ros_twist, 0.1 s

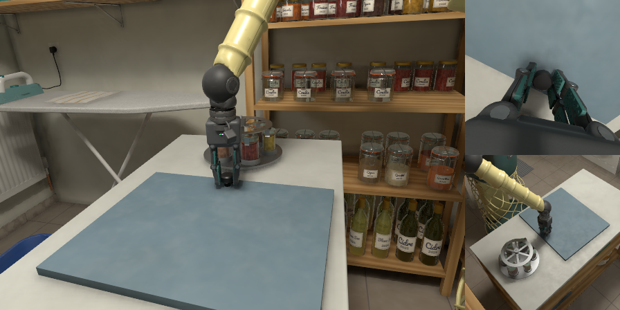R 691 -285 50, 0 0 -100, 100 -2 0, 33. Base. Camera 614 481 410, 7 -93 -37, -100 -6 -6

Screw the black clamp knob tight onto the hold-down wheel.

twist: {linear: {x: 0.005, y: -0.005, z: 0.049}, angular: {x: 0.00, y: 0.00, z: 0.00}}
gripper: {position: 0.024}
cmd_vel: {linear: {x: 0.000, y: 0.000}, angular: {z: 0.00}}
